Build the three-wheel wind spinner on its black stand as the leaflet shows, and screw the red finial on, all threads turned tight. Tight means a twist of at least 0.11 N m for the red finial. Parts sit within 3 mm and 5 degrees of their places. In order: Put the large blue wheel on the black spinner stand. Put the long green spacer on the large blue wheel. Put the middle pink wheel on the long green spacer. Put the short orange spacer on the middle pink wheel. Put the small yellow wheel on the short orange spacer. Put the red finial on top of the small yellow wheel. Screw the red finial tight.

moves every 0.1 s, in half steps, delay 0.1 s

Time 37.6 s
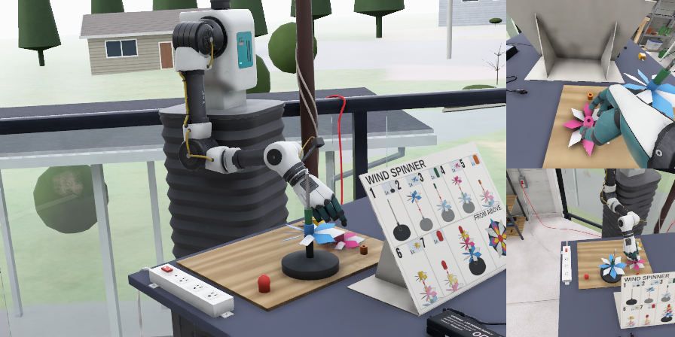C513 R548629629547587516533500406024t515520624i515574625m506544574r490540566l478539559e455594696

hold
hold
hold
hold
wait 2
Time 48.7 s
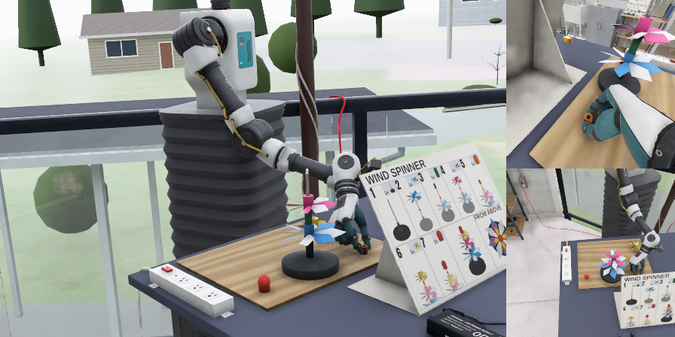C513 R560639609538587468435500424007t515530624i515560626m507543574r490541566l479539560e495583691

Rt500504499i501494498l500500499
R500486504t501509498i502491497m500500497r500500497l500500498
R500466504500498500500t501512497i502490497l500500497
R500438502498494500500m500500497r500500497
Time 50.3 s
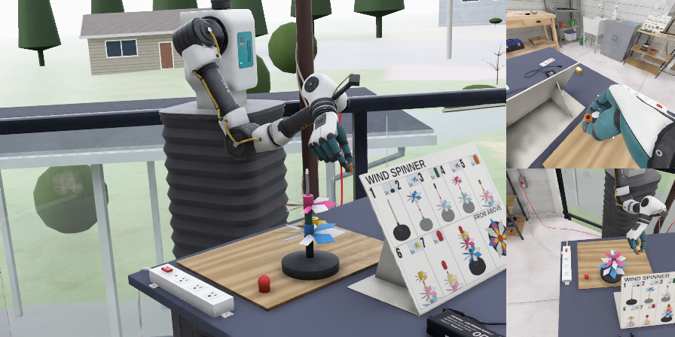C513 R549584603545586476453500412005t515531624i516558626m507545563r490542556l478541551e488584682

R409454453500484502500
R416470459500486500500
R428482466500490500500
R451494479
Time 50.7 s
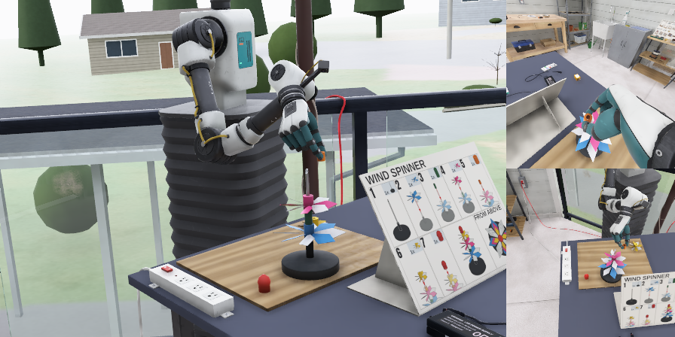C513 R532575593547586481463500407005t515531624i516558626m507545563r490542556l478541551e467582664

R475506491500498500500
R492512498
R500508502
hold
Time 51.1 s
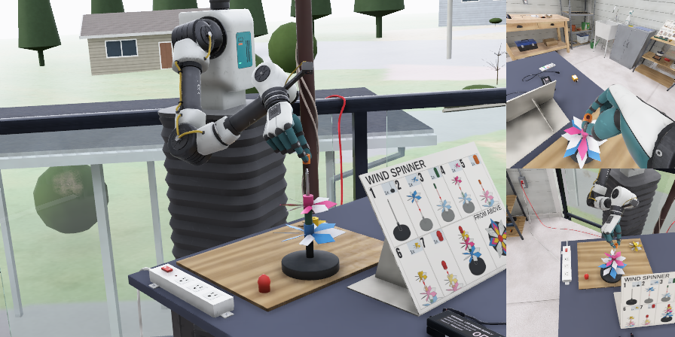C513 R525576590547586483466500406005t515531624i516558626m507545563r490542556l478541551e454579658

hold
hold
hold
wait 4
R502496504
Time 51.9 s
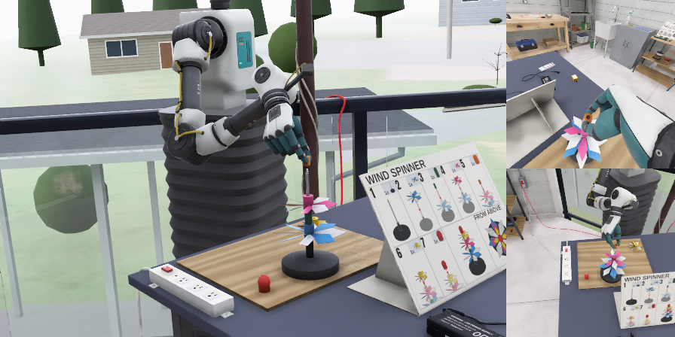C513 R525577590547586483466500406005t515531624i516558626m507545563r490542556l478541551e453579658

hold
hold
R502498502
hold
hold
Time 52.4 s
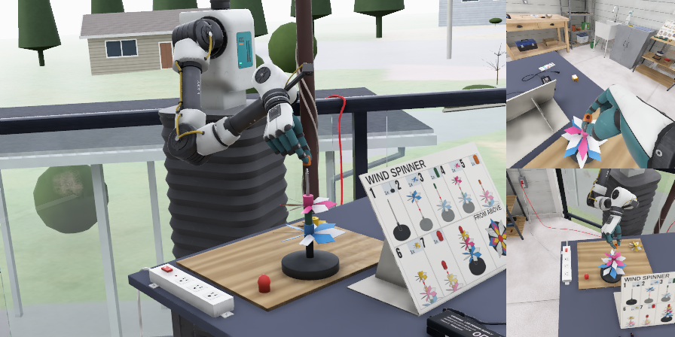C513 R526576590547586482466500406005t515531624i516558626m507545563r490542556l478541551e454579658

R500504500
R500512498
R500518500
R500520502
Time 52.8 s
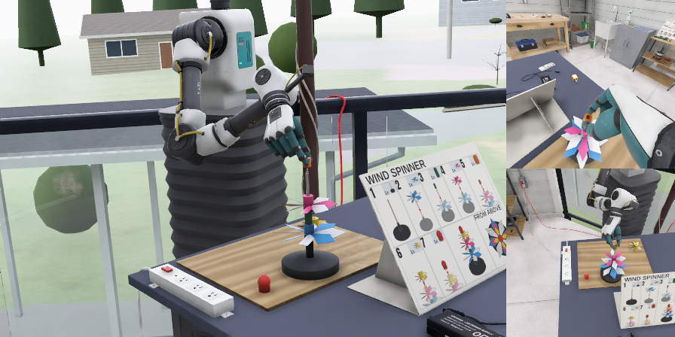C513 R526578589547586483466500406005t515531624i516558626m507545563r490542556l478541551e453579659

R500522502
R500526502
R502538502
R502552502
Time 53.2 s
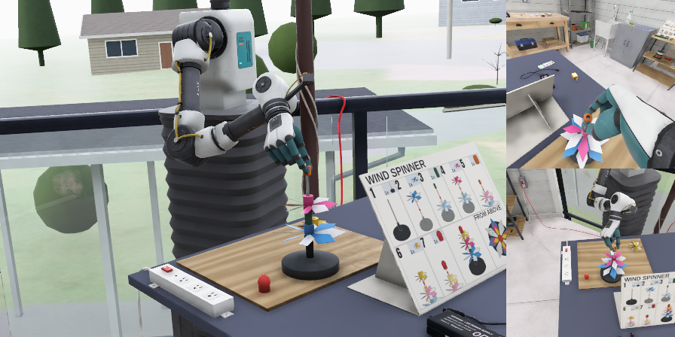C513 R526583589547586483466500406005t515531624i516557626m507545563r490542556l478541551e452580661

R500552502
R500542504t502509498i501492498r500501500l500501500
R500524502t500503499i500497499l500501500
R500512502t500499500i500501500r500499500l500499500
